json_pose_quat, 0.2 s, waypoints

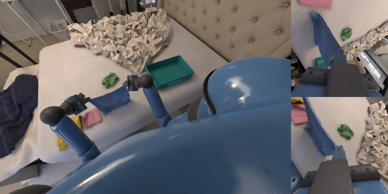R 505 -83 259, 64 40 -66, 77 -34 54, 1. L 501 172 261, 58 -37 -72, 81 18 56, 1. Base. Camera 88 -29 809, 42 -21 -88, -45 -89 0
{"right": {"position": [0.505, -0.083, 0.259], "rotation": [0.050, 0.708, 0.572, 0.412], "gripper": 0.001}, "left": {"position": [0.501, 0.172, 0.261], "rotation": [0.364, 0.637, 0.675, 0.073], "gripper": 0.001}, "base": [0.000, 0.000, 0.000]}

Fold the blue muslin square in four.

{"right": {"position": [0.523, -0.083, 0.244], "rotation": [0.048, 0.710, 0.574, 0.407], "gripper": 0.002}, "left": {"position": [0.519, 0.172, 0.245], "rotation": [0.358, 0.639, 0.677, 0.072], "gripper": 0.000}}
